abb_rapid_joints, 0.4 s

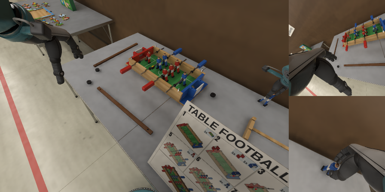R joints 81 51 -86 49 52 -59 71, 615 -578 73, 0 0 -100, 52 -86 0, 34, tips 15 22 124, 21 71 125, 4 71 125. L joints 86 59 -49 131 71 -103 61, 448 244 319, -3 0 -100, -100 0 3, 96, tips 15 12 123, 21 -106 124, 4 -106 125. Torso joints 265. Base. Camera 161 6 554, 63 5 -77, 8 -100 0
T_ROB_R: MoveAbsJ [81.5,50.7,-85.9,48.6,51.7,-58.6,71.2], vmax, fine, tool0;
T_ROB_R: g_MoveTo 34.0;
T_ROB_R: Set_thumb [14.7,22.0,124.2];
T_ROB_R: Set_index [20.7,71.2,125.4];
T_ROB_R: Set_middle [4.4,70.9,125.5];
T_ROB_L: MoveAbsJ [86.5,58.6,-48.7,131.0,70.8,-103.0,61.4], vmax, fine, tool0;
T_ROB_L: g_MoveTo 96.0;
T_ROB_L: Set_thumb [15.2,12.0,123.1];
T_ROB_L: Set_index [21.2,-105.7,124.2];
T_ROB_L: Set_middle [4.1,-106.2,125.3];
Set_torso [265.2];
Set_base [0.0,0.0,0.0];

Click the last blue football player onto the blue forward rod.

T_ROB_R: MoveAbsJ [80.9,50.5,-85.8,48.1,51.5,-58.0,71.5], vmax, fine, tool0;
T_ROB_R: g_MoveTo 24.7;
T_ROB_R: Set_thumb [14.7,27.0,124.2];
T_ROB_R: Set_index [20.7,66.2,125.4];
T_ROB_R: Set_middle [4.4,65.9,125.5];
Set_base [0.0,0.1,0.0];
